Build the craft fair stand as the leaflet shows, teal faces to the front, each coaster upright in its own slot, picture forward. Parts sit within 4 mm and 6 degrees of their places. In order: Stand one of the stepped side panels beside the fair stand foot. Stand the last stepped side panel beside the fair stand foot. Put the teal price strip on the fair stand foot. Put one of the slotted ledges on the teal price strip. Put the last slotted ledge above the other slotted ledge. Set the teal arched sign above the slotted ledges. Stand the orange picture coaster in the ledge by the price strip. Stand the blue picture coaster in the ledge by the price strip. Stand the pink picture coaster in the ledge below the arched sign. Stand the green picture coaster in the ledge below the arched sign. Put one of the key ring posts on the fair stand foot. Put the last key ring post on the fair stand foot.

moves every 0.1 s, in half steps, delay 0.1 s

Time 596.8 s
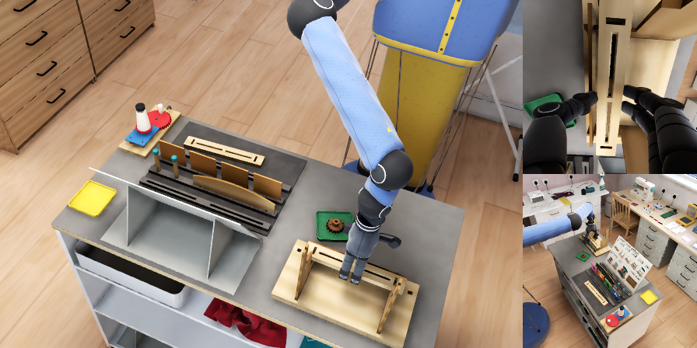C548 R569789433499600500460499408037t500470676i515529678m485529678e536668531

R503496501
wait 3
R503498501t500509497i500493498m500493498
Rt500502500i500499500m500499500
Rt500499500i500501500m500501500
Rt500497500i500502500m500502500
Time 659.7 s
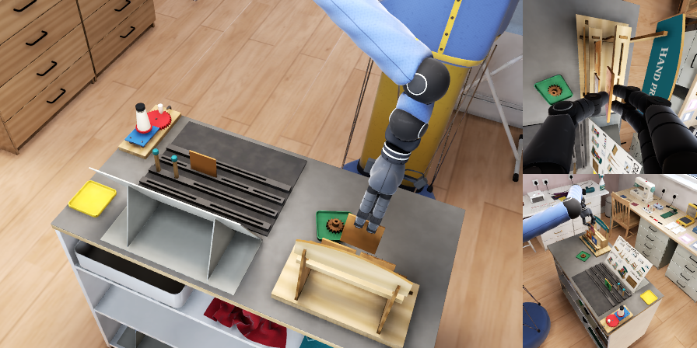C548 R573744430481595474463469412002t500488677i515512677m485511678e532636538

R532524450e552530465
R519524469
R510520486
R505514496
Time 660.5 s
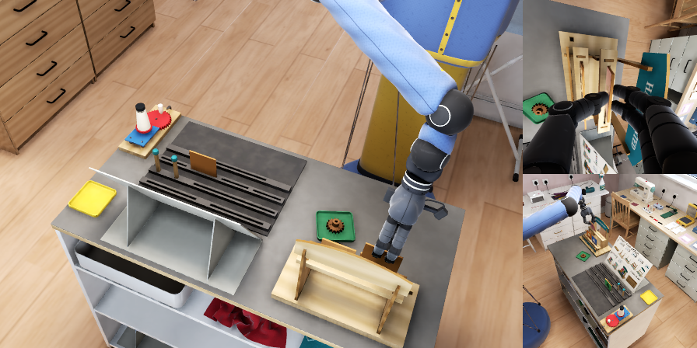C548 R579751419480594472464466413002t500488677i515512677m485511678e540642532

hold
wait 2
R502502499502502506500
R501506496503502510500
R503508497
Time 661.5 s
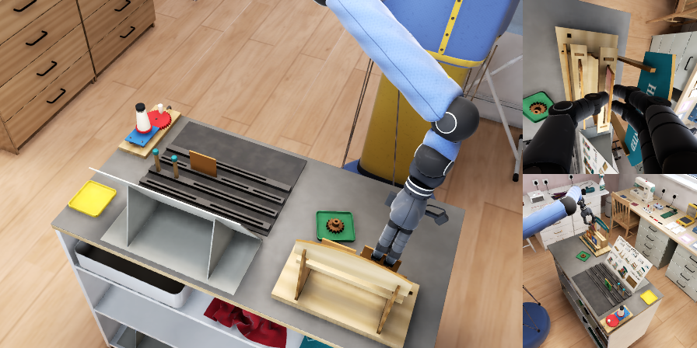C548 R578754418476593473464466413002t500488677i515512677m485511678e544644530

R506500500497498499500
R503500501497498497500
R497500505496498495500
R493502504498498492500
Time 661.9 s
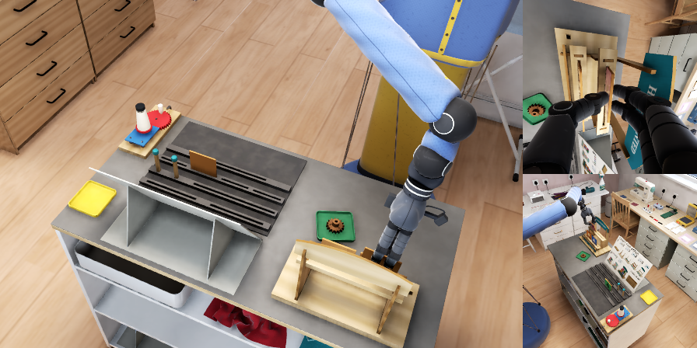C548 R578754418478593471465465413002t500488677i515512677m485511678e541644532

R493502504498498492500
R496500499494498495500
R496498495492500500500
R498498494492500502500
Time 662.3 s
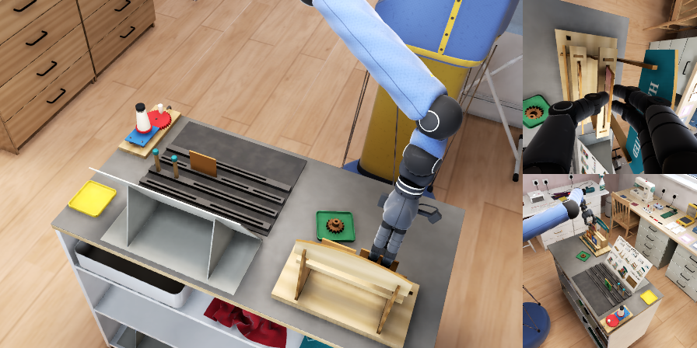C548 R577755418482593468464464414002t500488676i515512677m485511678e536645534

R500498492492500502500
R498500492492500502500e500500500
R498502492493500504500e504500499
R498502492495500504500e503510497
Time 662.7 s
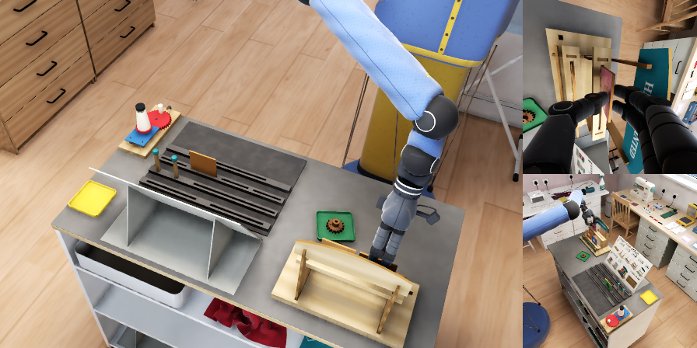C548 R575755416480591463465458416002t500488676i515513678m485512679e536644534

R500506494496500501500
hold
hold
Rt500503500m500494498
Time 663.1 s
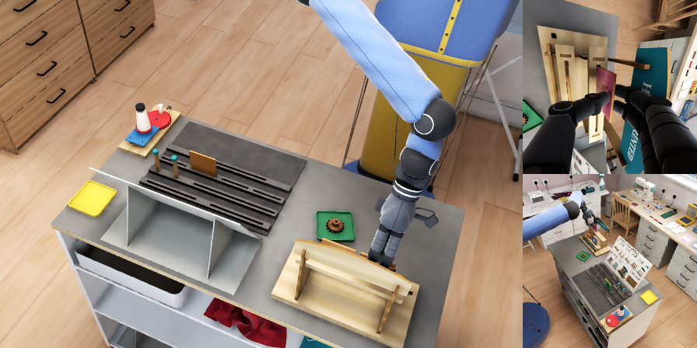C548 R575756415479590462465456417003t500488677i515513678m485513679e535645534

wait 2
Rt500501499i500498499m500497499
Rt500500499i500499500m500499500
Rt500499500i500501500m500502500
Rt500497500i500503500m500503500
Rt500496500i500504500m500504500
Rt500494500i500505500m500505500
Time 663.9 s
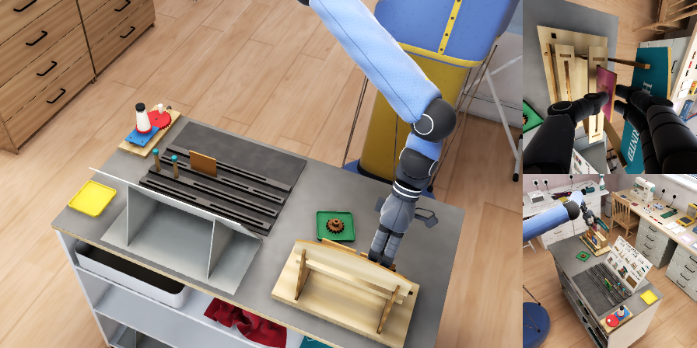C548 R575757415479590461465456417008t500485676i515516678m485515679e535646534

Ri500503500m500503499
Ri500501500
Ri500499500
hold
R501488504
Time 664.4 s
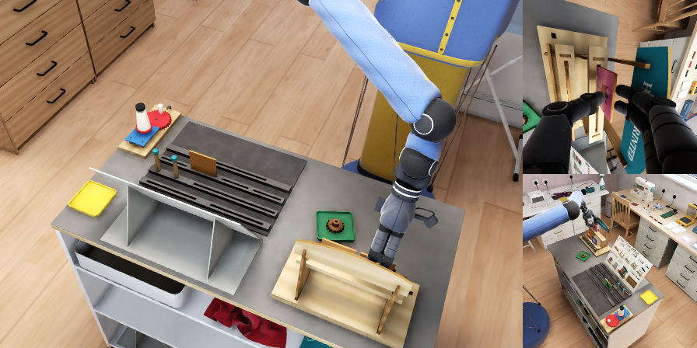C548 R575756415479590461465456417015t500481676i515518678m485518678e535646534

R495470510
R479456526
R457456551e448472535
R440466569502500499500e432472549
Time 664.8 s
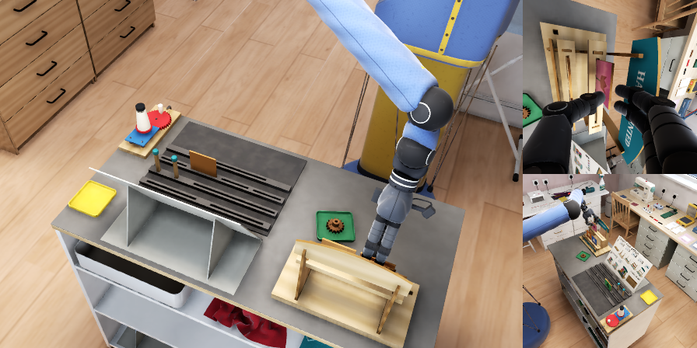C548 R568748422479590461465456417015t500481676i515518678m485518678e528640540

R432478578504500499500e423482556
R429490581e420494559
R427498582504500499500e421496563
R427504580506500498500e424498566
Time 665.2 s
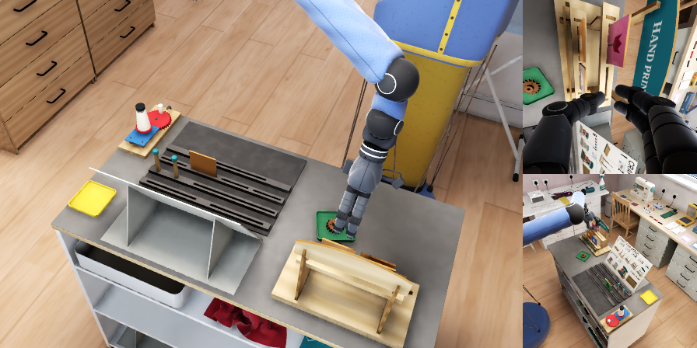C548 R554746437480590462465457417015t500481676i515518678m485518678e510636553

R427504580506500498500e427502567
R426504578506500498500e429508568
R424508578506500498500e434508569
R425514576507500496500e438510570
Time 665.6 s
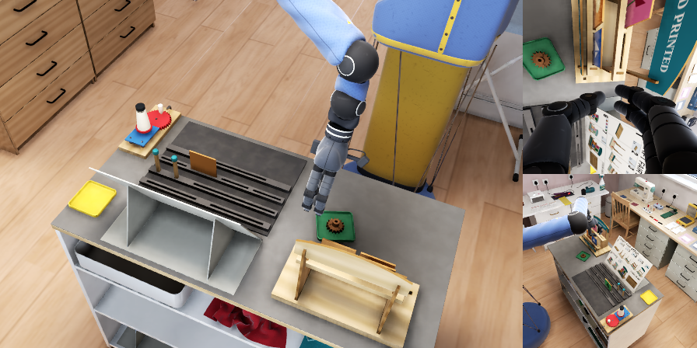C548 R536748455481592465465460415015t500481676i515518678m485518678e494636569

R427520573e442516569
R425524574506502498500e443524571
R425522574508502498500e447522571
R427520575507500496500e450518574
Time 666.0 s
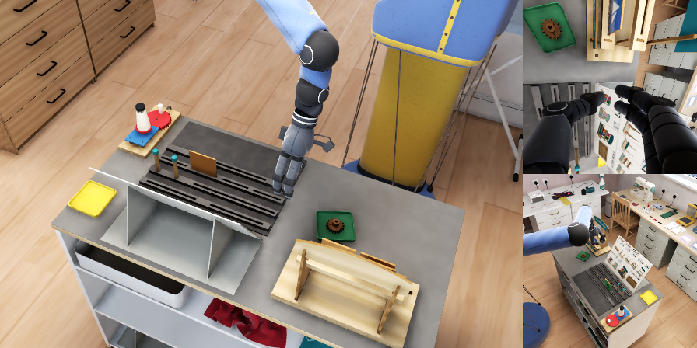C548 R517754473484594470463465414015t500481676i515518678m485518678e481639586

R428518577507500496500e453514578
R428518579507500496500
R430520577509500495500
R427524575509500495500e465524570
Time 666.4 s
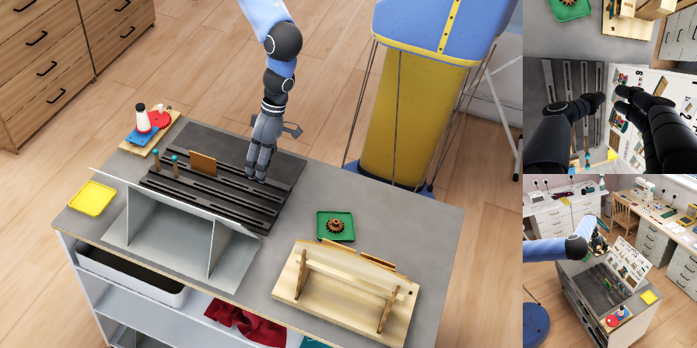C548 R503758488487596474463471412015t500481676i515518678m485518678e471642604

R429526575509500495500e470516570
R429526575507500496500
R429526575509500495500
R427530575509500495500e478524564
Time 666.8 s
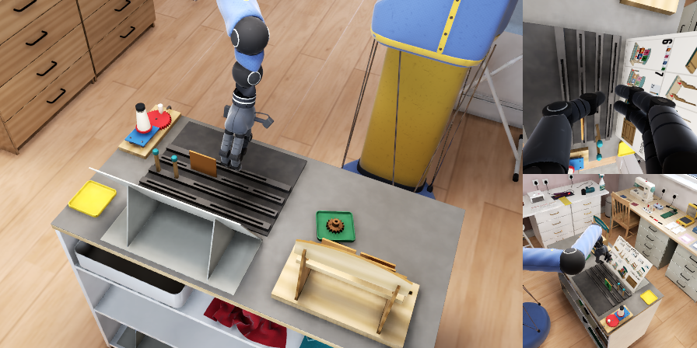C548 R484766506491598480462478410015t500481676i515518678m485518678e464646620

R428532571509502495500e483520553
R432532570509502495500e486522548
R437532566510500497500e488522542
R448530554508500498500e490522535
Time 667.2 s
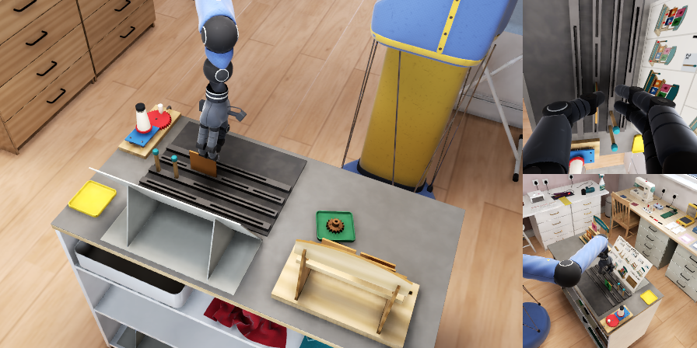C548 R470773519494599486461485409015t500481676i515518678m485518678e460650632

R464526539e492520528
R478520524e495518516
R490514514e498508507
R498508507e499508503
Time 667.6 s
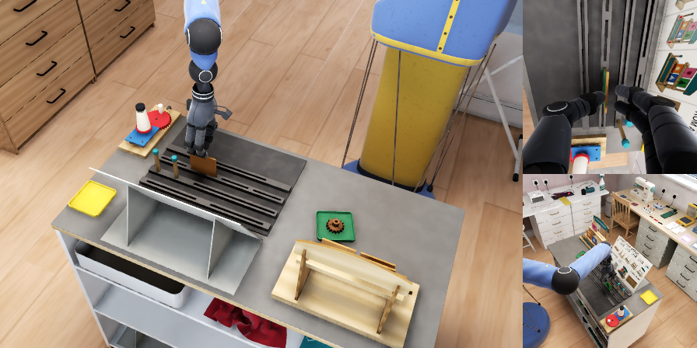C548 R464779526495599488460487409015t500481676i515518678m485518678e459653637

Re499508498
hold
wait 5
R504496499
hold
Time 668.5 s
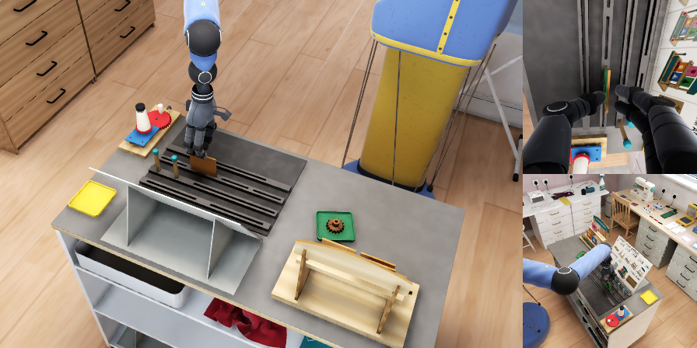C548 R464779525495599488460487409015t500481676i515518678m485518678e459653637

hold
hold
R503510503
R503522503500498500500
R503524503
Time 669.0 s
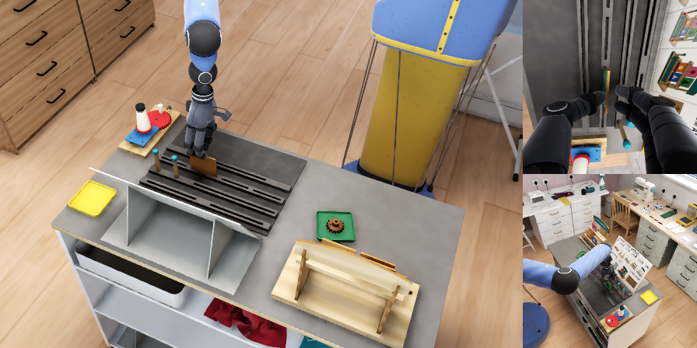C548 R464781526495599488461487409015t500481676i515518678m485518678e459654636

R503520501
R503516501
R504510501
R504504501
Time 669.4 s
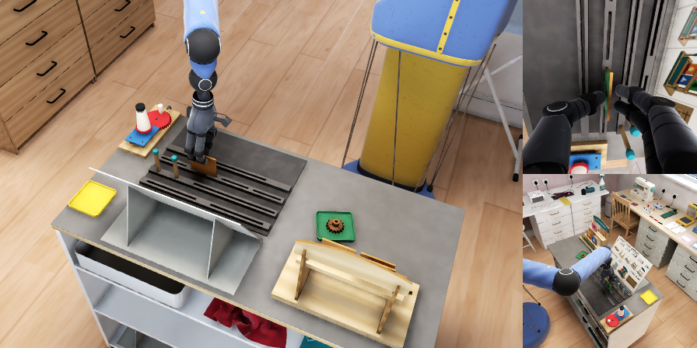C548 R464786526495599488461487409015t500481676i515518678m485518678e459657636

hold
hold
Rt500504500i500496500m500495500
Rt500505500i500495500
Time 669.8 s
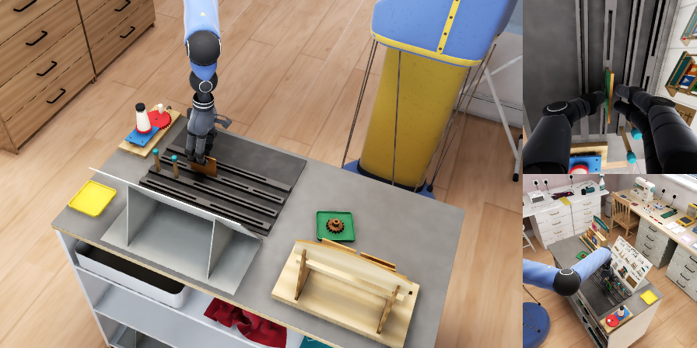C548 R464786526495599488461487409012t500482676i515516678m485517678e459657635

Ri500495500m500495500
Rt500505500i500495500m500494500
Rt500505500i500495500m500495500
Ri500495500m500494500
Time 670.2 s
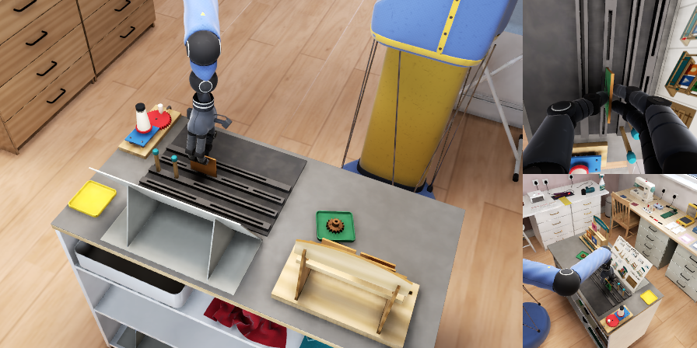C548 R464786526495599488461487409003t500487677i515512678m485512679e459657635

Rt500501499i500498499m500498499
Rt500503498i500497498m500497498
R503496501i500498498m500498498
R503484501t500505498i500497499m500497499
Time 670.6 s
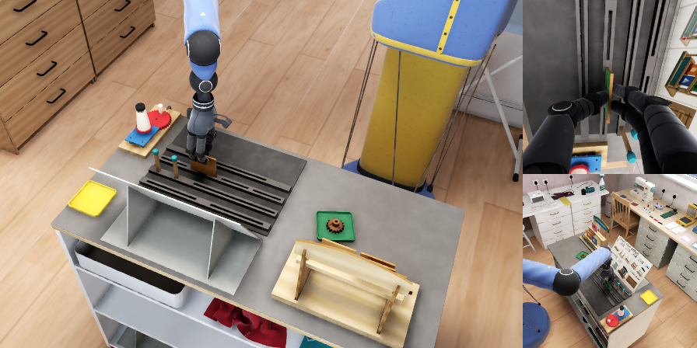C548 R464786526495599488461487409002t500487677i515511678m485511678e459657636

R503468501e502486499
R504458501
R508452498
R518450484
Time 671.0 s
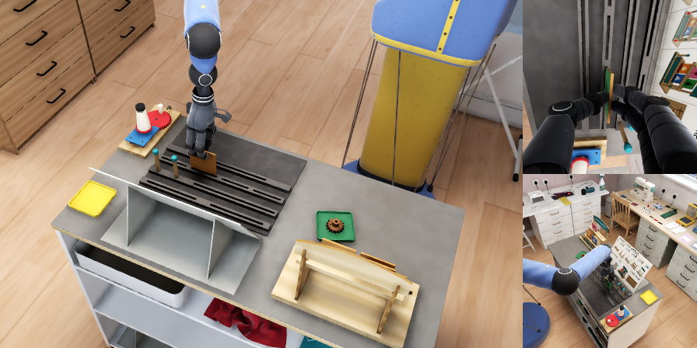C548 R464779525495599488461487409002t500487676i515511678m485511679e459653637

R530446468500500500500
R547444450498500501500e510476459
R559446440496500499500e513472454
R567450433494500500500
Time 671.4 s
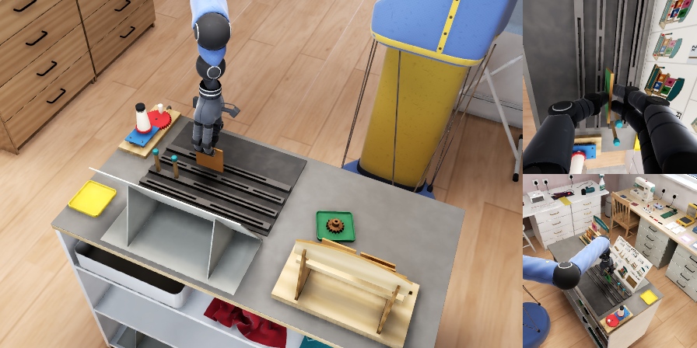C548 R473767515495599486461485409002t500487676i515511678m485511679e462647629

R569458432494500500500
R570466430494500502500
R571472427492500502500e521486435
R573476427492500500500e523488434
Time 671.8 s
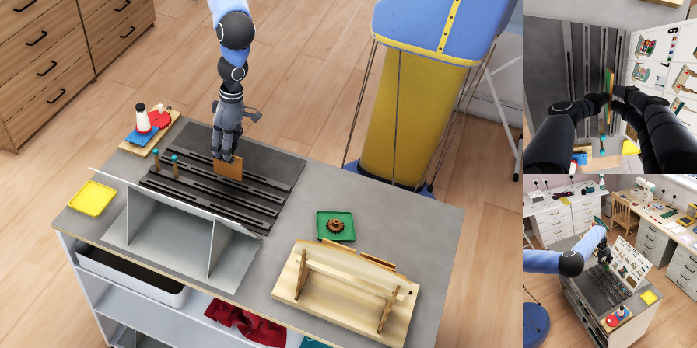C548 R488760499494598481461480410002t500487676i515511678m485511679e466644616

R573476427494500500500e525496431
R573474427494500500500e527494433
R571474427494500500500e530492434
R571472427494500500500e531494433
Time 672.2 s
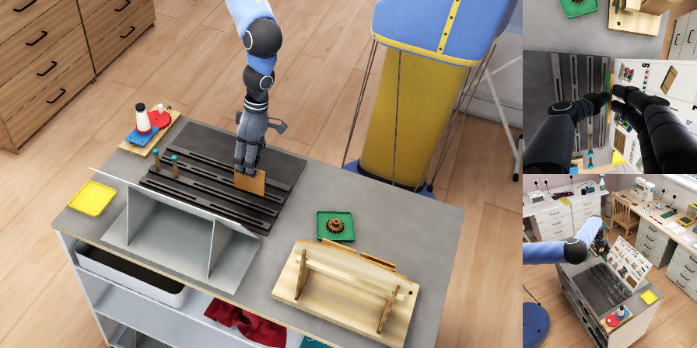C548 R504755483494597477461476411002t500487676i515511678m485511679e472641601

R574472428494500500500e533496433
R572472429494500502500e536496434
R571470427494500502500e540496433
R571470427494498500500e542496434
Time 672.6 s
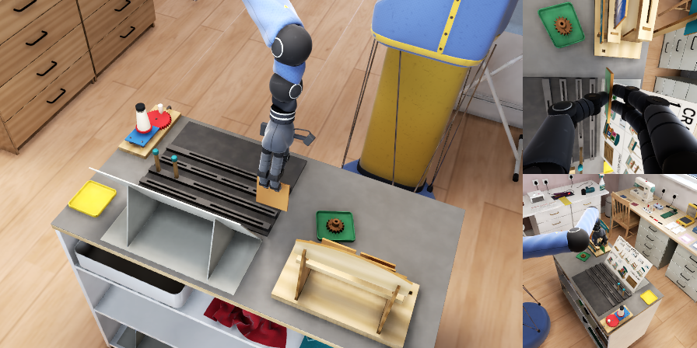C548 R519750467494596473461473412002t500487676i515511678m485511679e481638585

R569470426494498500500e547490435
R571472427494500500500
R573476427494500500500
R571486427494500502500e554506433
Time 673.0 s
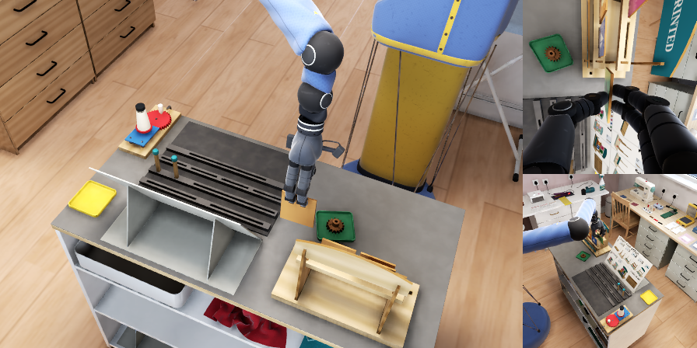C548 R537744448494595469461470413002t500487676i515511678m485511679e492637571

R571494425494500502500e558508431
R568506430494500502500e555516436
R559518442494500500500e548522445
R543522457e534526460
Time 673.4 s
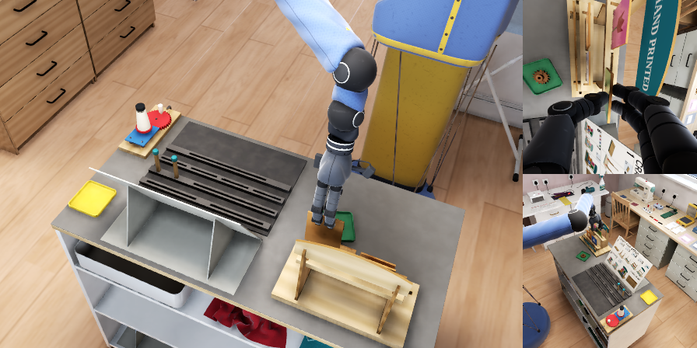C548 R549747435494594467461467414002t500487676i515511678m485511679e505638557

R527518473
R513516488
R510514497
hold
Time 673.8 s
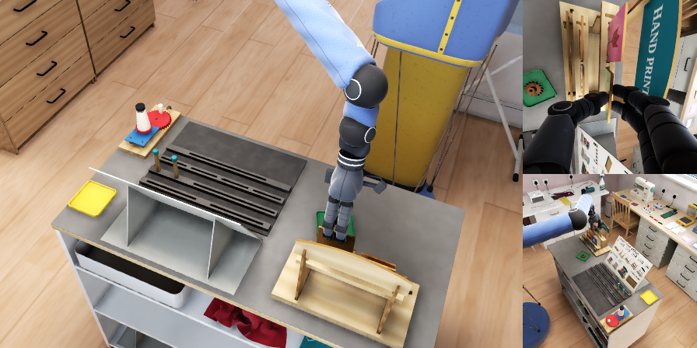C548 R552751431494594466461466414002t500487676i515511678m485511679e508642553

R504500501
hold
hold
R503496501
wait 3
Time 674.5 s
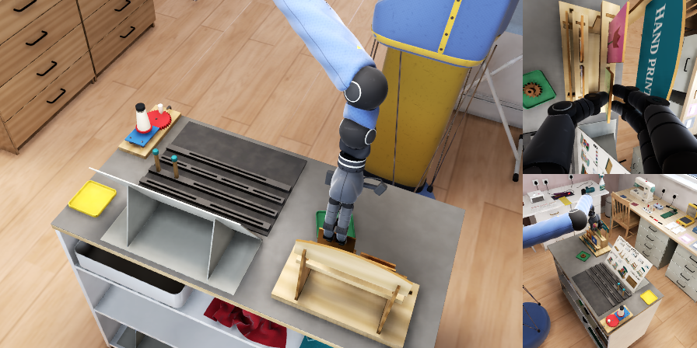C548 R553751431494594466461466414002t500487676i515511678m485511679e508642553

hold
R504502499497500503500
R503506497493502504500
R501506497
R501504497
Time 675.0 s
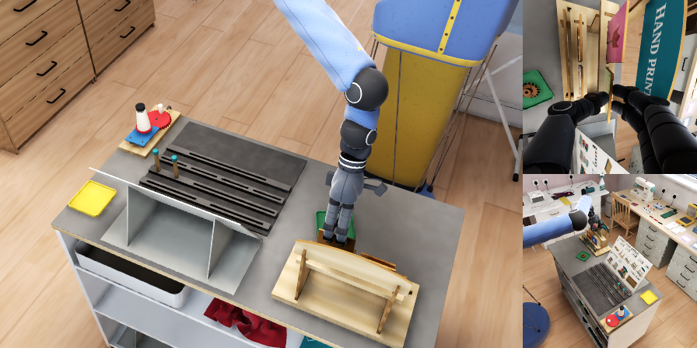C548 R552753430492593463461463416002t500487676i515511678m485511679e508643553

R502504499
R501504502
R499502503501500502500
R501500502501500504500
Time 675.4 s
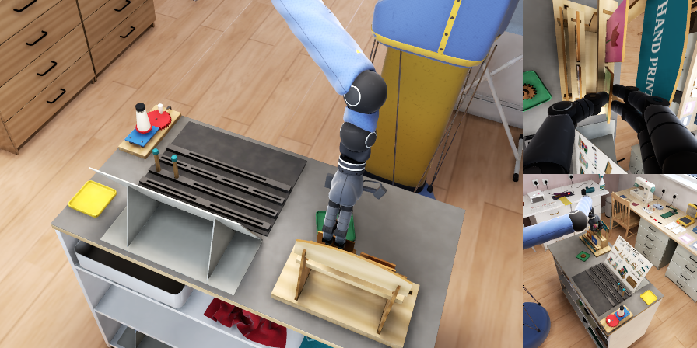C548 R552754430492593463461463416002t500487676i515511678m485511679e508644553

R504500501502500506500
R508500498502502508500
R510500497502502508500
R511500494502502508500
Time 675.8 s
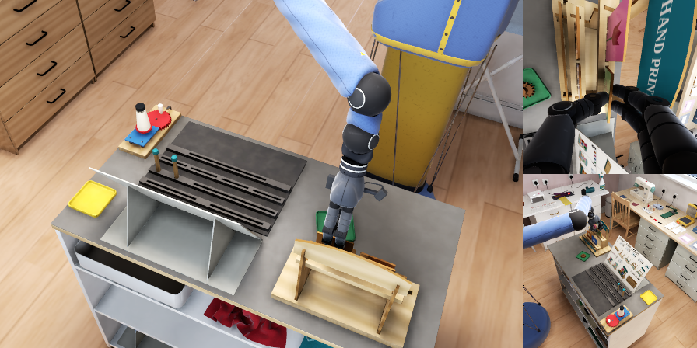C548 R552754429488593464462463415002t500487676i515511678m485511679e511643550

R506500492500502506500
R501498489495502506500
R498498488493500504500
R498500488493500504500t500504499i500496499m500496498e503506497
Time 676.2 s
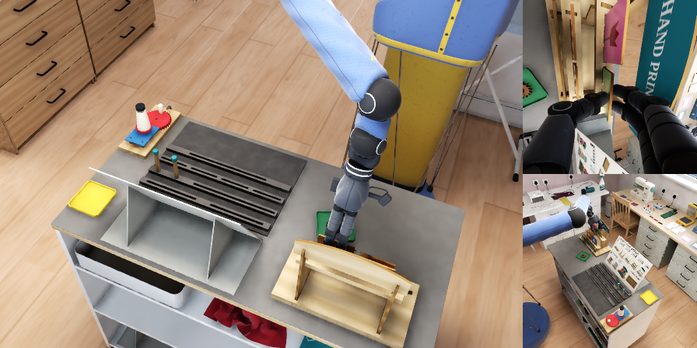C548 R552755427484592463463460416002t500487676i515511678m485511679e514643548

R499504490493500504500e505508494
R500506492e501510497
R501504496
hold
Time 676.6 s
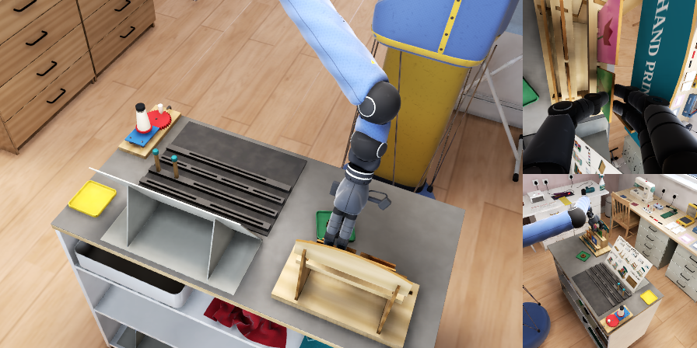C548 R552756425482590460464456418002t500487677i515512679m485512679e514644548

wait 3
Rt500502500i500497499m500497499
Rt500499500i500499500m500499500
Rt500498500i500502500m500502500
Rt500497500i500503500m500503500
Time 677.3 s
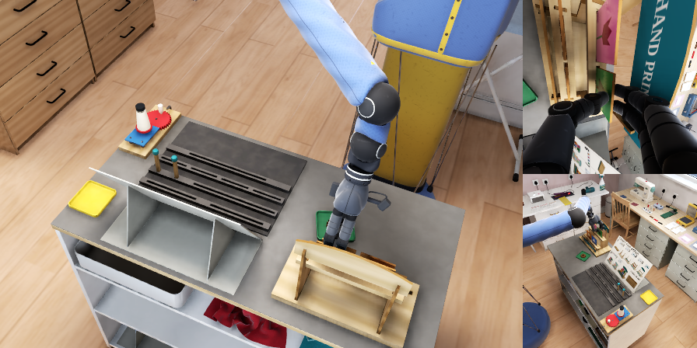C548 R552756424482590460464456418005t500486677i515513679m485513679e514644548

Rt500496500i500504500m500504500
Rt500494500i500506500m500506500
Rt500496500i500504499m500504499
Rm500502499
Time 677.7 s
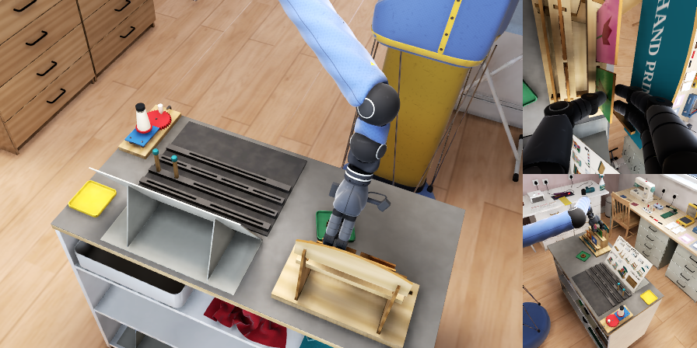C548 R552757424482590460464456418015t500481677i515518679m485518679e514644548

Ri500500499
hold
R503486501
R499468504
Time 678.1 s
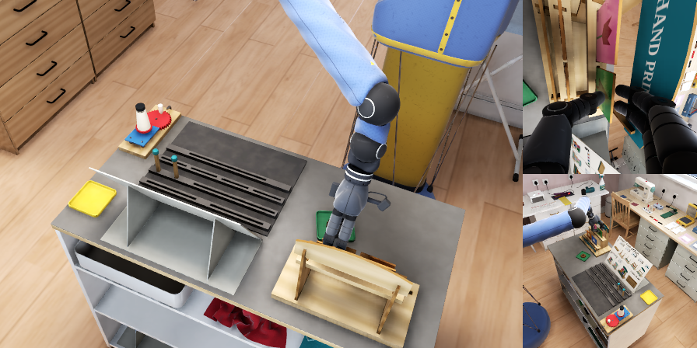C548 R551755425482590460464456418016t500480677i515518678m485518678e514643548

R488454516
R473446534502500499500e472470532
R455452552504500499500t500494500i500506500m500506500e459470544
R441468567508500498500e449482552
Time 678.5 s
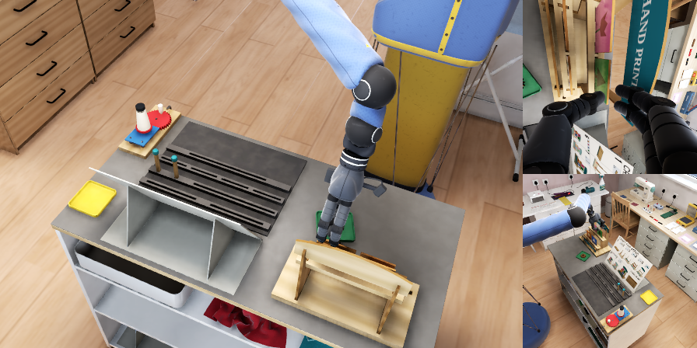C548 R545746431482590461464457417017t500480677i515519678m485519678e508636555

R433490574510500497500e445496553
R430504572510500497500e445504553
R430512572510502499500t500499500e448506554
R431514574510502499500e450506555
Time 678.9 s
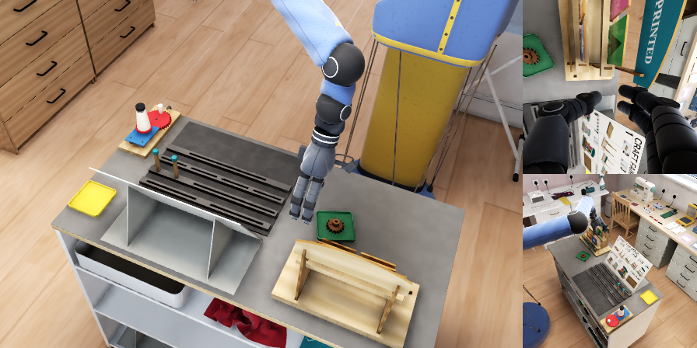C548 R529746447484593466463463415027t500475677i515524678m485524678e495635568

R433512574510500499500e452510555
R431510574510500499500e455508556
R429512573510500499500e456506560
R425512568508502498500e459512557
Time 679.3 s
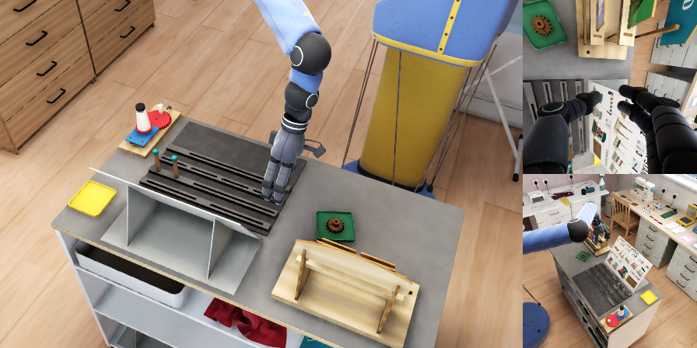C548 R511750465485595473463469412028t500474677i515524678m485524678e484635582

R424512566508502498500e461514556
R424512566508500500500e463514556
R424514566508500500500e466512557
R425516568508502498500e467516556
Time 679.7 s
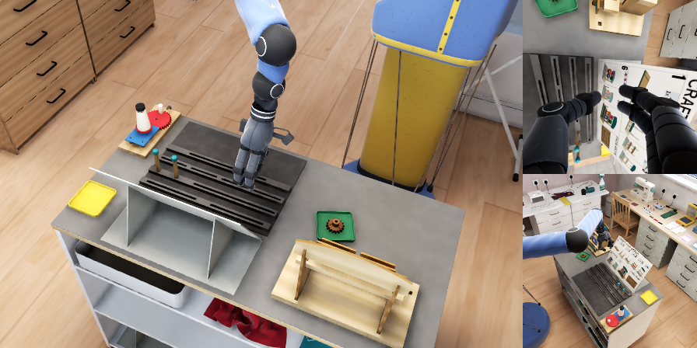C548 R494753479486597478462475411028t500474677i515524678m485524678e476637595

R427518569508502498500e469518556
R427524569506500500500e471518555
R428526565506500500500e474518552
R426526565506500500500e476522550
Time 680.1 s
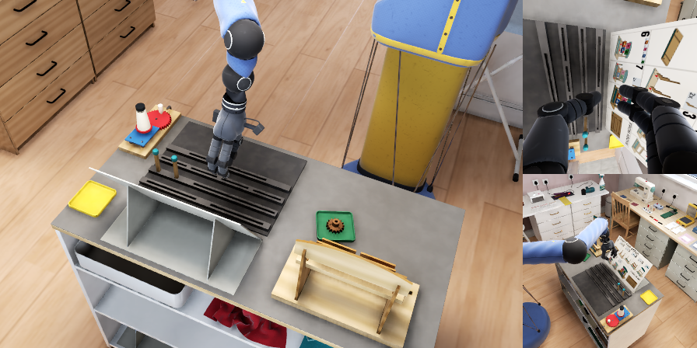C548 R477759494487598483461479410028t500474677i515524678m485524678e469640609

R426526563506500500500e478522549
R426526563506500498500e481520546
R426528563506500498500
R428530565506500500500
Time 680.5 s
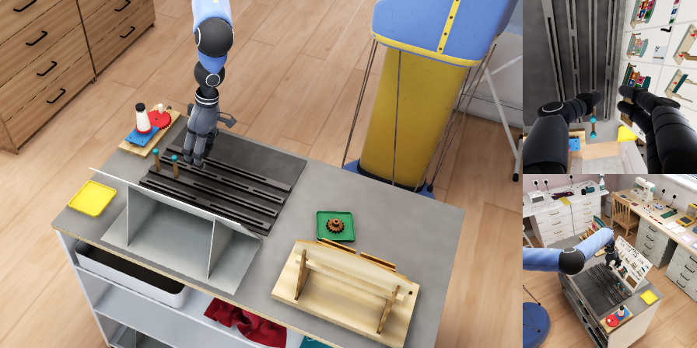C548 R461765506488598487461483409028t500474677i515524678m485524678e464644620

R431530561504502501500
R437530553504502501500e489522531
R451528543e491522524
R467522529e490538520
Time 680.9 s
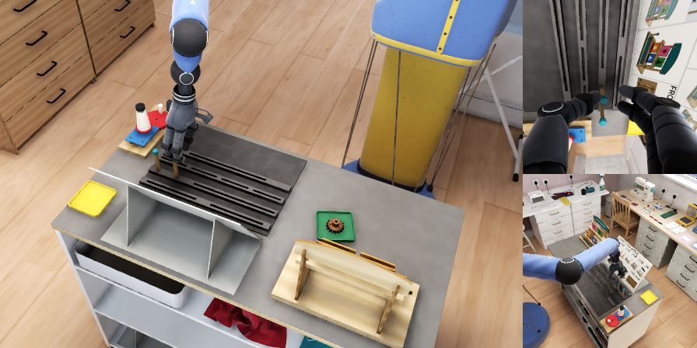C548 R447773517488599490460486409028t500474677i515524678m485524678e461649629

R481518519e492538513
R489514512500500500500
R495506506
R501500502
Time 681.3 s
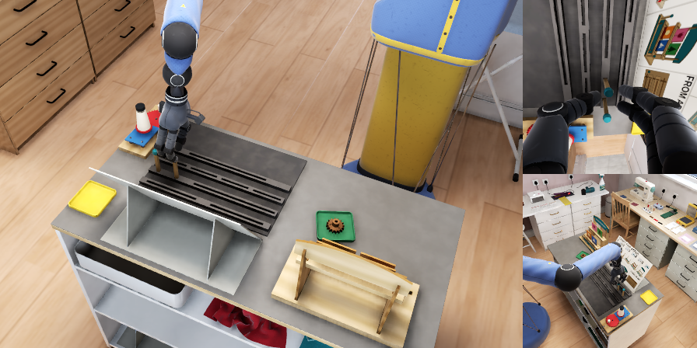C548 R443777520489599490460486409028t500474677i515524678m485524678e460654631

hold
hold
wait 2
R504508501501500502500
R505518503
